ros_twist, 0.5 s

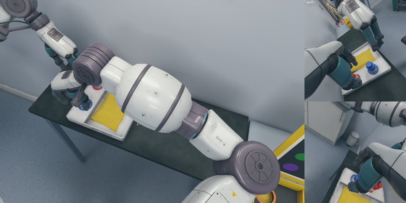R 551 141 181, 1 0 -100, -6 100 0, 59, tips 21 18 153, 30 97 155, 6 98 155. L 661 245 192, 0 -1 -100, -5 100 -1, 46, tips 21 -25 154, 30 -91 155, 6 -91 155. Base. Camera 314 -240 777, 51 20 -84, 43 -90 4

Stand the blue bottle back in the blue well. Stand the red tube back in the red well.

right_twist: {linear: {x: -0.003, y: -0.002, z: 0.002}, angular: {x: 0.00, y: 0.00, z: 0.00}}
right_gripper: {position: 0.059}
right_thumb: {thumb_x: 0.000, thumb_y: 0.000, thumb_z: 0.000}
right_index: {index_x: 0.000, index_y: 0.000, index_z: 0.000}
right_middle: {middle_x: 0.000, middle_y: 0.000, middle_z: 0.000}
left_twist: {linear: {x: -0.004, y: 0.002, z: 0.002}, angular: {x: 0.00, y: 0.00, z: 0.00}}
left_gripper: {position: 0.046}
left_thumb: {thumb_x: 0.000, thumb_y: 0.000, thumb_z: 0.000}
left_index: {index_x: 0.000, index_y: 0.000, index_z: 0.000}
left_middle: {middle_x: 0.000, middle_y: 0.000, middle_z: 0.000}
cmd_vel: {linear: {x: 0.000, y: 0.000}, angular: {z: 0.000}}
